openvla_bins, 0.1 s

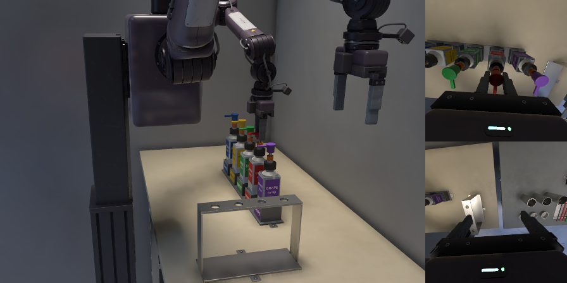R 280 -61 831, -1 95 30, 23 29 -93, 110. L 155 -21 1374, -1 96 29, 23 29 -93, 27. Base. Camera 634, 1 -96 -29

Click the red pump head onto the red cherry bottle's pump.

128 128 128 128 128 128 255 128 130 129 128 128 128 0 128 128 128
